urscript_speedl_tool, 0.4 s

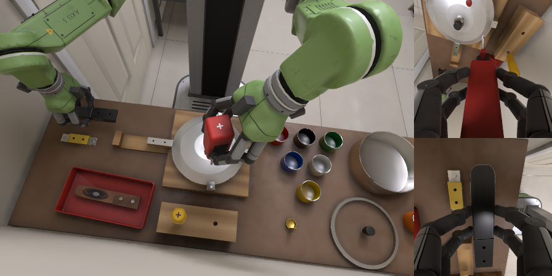R -320 619 323, 1 100 7, 7 -7 100, 27, tips 18 -21 146, 18 22 146, -18 21 146, -18 -21 146. L 41 421 165, -48 87 -12, 23 0 -97, 35, tips 18 25 146, 18 -26 146, -18 -26 146, -18 25 146. Base. Camera 695, 4 93 38, 100 -4 0

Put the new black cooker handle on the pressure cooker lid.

speedl(in_tool([-0.168, -0.073, 0.004, 0.04, 0.01, 0.07]), a=5) # right
rq_move(231) # right
set_thumb([0.000, 0.000, 0.000]) # right
set_index([0.000, 0.000, 0.000]) # right
set_middle([0.000, 0.000, 0.000]) # right
set_ring([0.000, 0.000, 0.000]) # right
speedl(in_tool([0.000, 0.000, 0.000, 0.00, 0.00, 0.00]), a=5) # left
rq_move(213) # left
set_thumb([0.000, 0.000, 0.000]) # left
set_index([0.000, 0.000, 0.000]) # left
set_middle([0.000, 0.000, 0.000]) # left
set_ring([0.000, 0.000, 0.000]) # left
set_base([0.000, 0.000, 0.000])
